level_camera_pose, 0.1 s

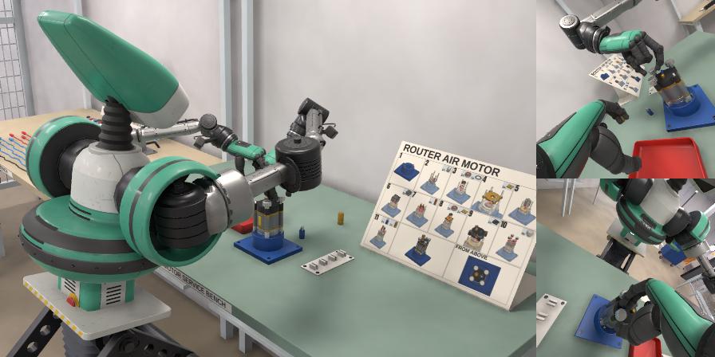R 37 564 1435, 0 100 -1, -85 0 -53, 28, tips 15 25 125, 24 68 125, 7 69 125, -10 40 66, -21 39 60. L -22 601 1601, 32 94 -12, -86 34 38, 68, tips 15 -5 125, 24 -88 125, 6 -88 125, -10 -40 66, -22 -39 60. Base. Camera 722, 0 34 94, 100 -1 0
R509641609500600499415500447028t500500500i500500500m500500500r500500500l500500500 L495650650532594488414534538068t500500500i500500500m500500500r500500500l500500500 B500500500

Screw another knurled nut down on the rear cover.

R509641609500600499415500447027t500503500i500499500m500498500 L494650650532594487414534538068t500501500
